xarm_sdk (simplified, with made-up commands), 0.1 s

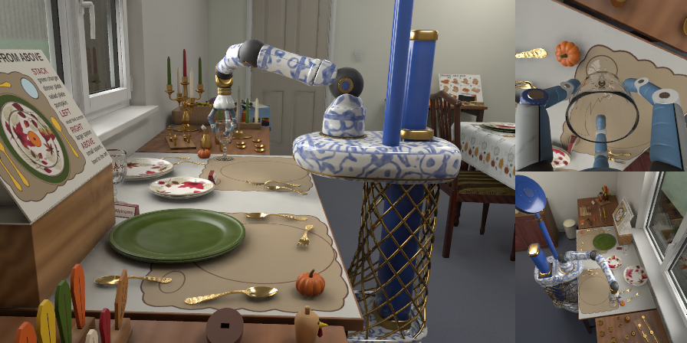R 491 -397 129, 0 0 -100, -98 19 0, 74, tips 0 -43 146, 39 23 146, -41 23 146. Base. Camera 348 1543 457, 0 -97 -25, -100 0 2
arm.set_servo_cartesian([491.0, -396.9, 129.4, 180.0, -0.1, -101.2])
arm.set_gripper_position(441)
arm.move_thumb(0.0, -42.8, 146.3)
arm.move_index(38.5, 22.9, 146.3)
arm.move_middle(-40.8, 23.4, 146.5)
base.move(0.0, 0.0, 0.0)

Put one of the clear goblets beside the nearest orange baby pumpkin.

arm.set_servo_cartesian([491.3, -396.8, 128.2, 180.2, -0.1, -101.2])
arm.set_gripper_position(352)
arm.move_thumb(0.0, -31.8, 143.6)
arm.move_index(20.0, 15.0, 142.3)
arm.move_middle(-21.0, 14.2, 142.5)
base.move(0.0, 0.2, 0.0)
